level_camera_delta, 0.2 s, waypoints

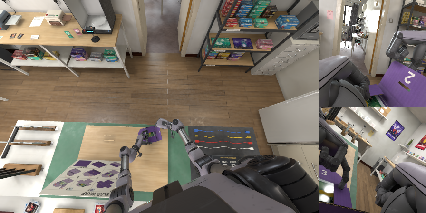R -26 948 151, -40 91 11, -88 -42 23, 8, tips 16 18 108, 22 42 64, 5 40 64, -11 38 59, -27 36 54. L -87 976 57, 74 63 24, 11 24 -97, 30, tips 15 4 125, 22 -42 64, 5 -40 64, -15 -97 122, -27 -36 54. Base. Camera 1026, 0 94 33, 100 0 0

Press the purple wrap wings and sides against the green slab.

R500500500500500500499t499500500i500500500m500500500r500499501l500499500 L501500502499498500499t499501499i500500500m500500500r500502497l500500500 B500500500
